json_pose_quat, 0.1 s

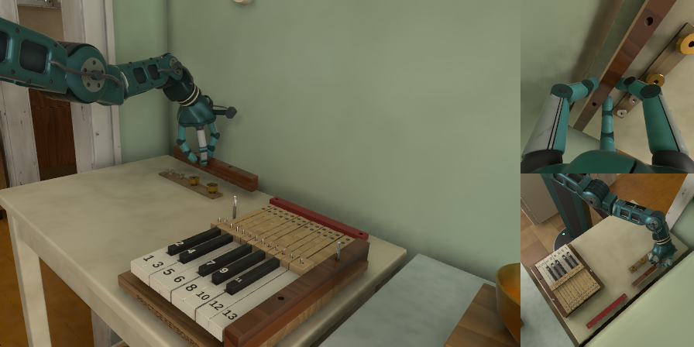R 299 655 53, 10 14 -99, -61 -78 -17, 27, tips 0 -23 155, 18 11 154, -18 11 154. Base. Camera 513 -300 358, -6 94 -33, 99 8 6
{"arm": {"position": [0.299, 0.655, 0.053], "rotation": [0.081, -0.942, 0.324, -0.027], "gripper": 0.027, "thumb": [0.000, -0.023, 0.155], "index": [0.018, 0.011, 0.154], "middle": [-0.018, 0.011, 0.154]}, "base": [0.000, 0.000, 0.000]}

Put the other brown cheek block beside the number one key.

{"arm": {"position": [0.299, 0.655, 0.081], "rotation": [0.082, -0.942, 0.324, -0.028], "gripper": 0.012, "thumb": [0.000, -0.005, 0.147], "index": [0.016, 0.009, 0.152], "middle": [-0.013, 0.007, 0.152]}}
